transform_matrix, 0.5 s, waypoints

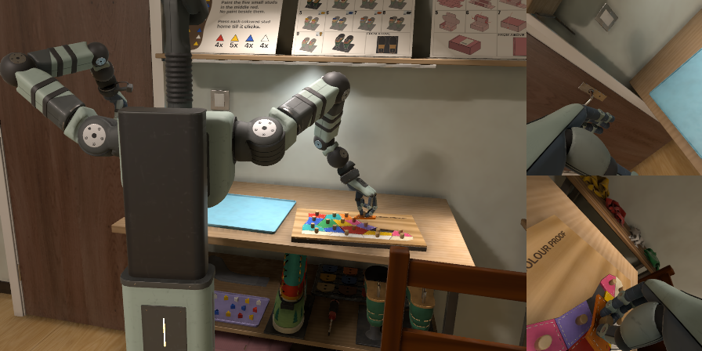R 355 -529 854, -3 -2 -100, -42 -91 3, 7, tips 12 29 105, 20 47 106, 5 49 106, -9 35 53. L 440 299 1116, 0 0 -100, -100 0 0, 81, tips 13 10 103, 18 -89 104, 3 -89 105, -11 -90 102. Base. Camera -1097 -281 1364, 96 6 -26, 6 -100 2
right matrix: 0.907 -0.420 -0.034 0.355 -0.421 -0.907 -0.016 -0.529 -0.024 0.029 -0.999 0.854; gripper: 0.007; thumb: 0.012 0.029 0.105; index: 0.020 0.047 0.106; middle: 0.005 0.049 0.106; ring: -0.009 0.035 0.053
left matrix: 0.000 -1.000 -0.002 0.440 -1.000 0.000 0.001 0.299 -0.001 0.002 -1.000 1.116; gripper: 0.081; thumb: 0.013 0.010 0.103; index: 0.018 -0.089 0.104; middle: 0.003 -0.089 0.105; ring: -0.011 -0.090 0.102
base: 0.000 0.000 0.000

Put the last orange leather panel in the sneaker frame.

right matrix: 0.749 -0.661 -0.029 0.341 -0.662 -0.749 -0.023 -0.585 -0.007 0.037 -0.999 0.829; gripper: 0.000; thumb: 0.012 0.033 0.103; index: 0.020 0.044 0.105; middle: 0.005 0.047 0.105
left matrix: 0.000 -1.000 -0.003 0.440 -1.000 0.000 0.002 0.299 -0.002 0.003 -1.000 1.117
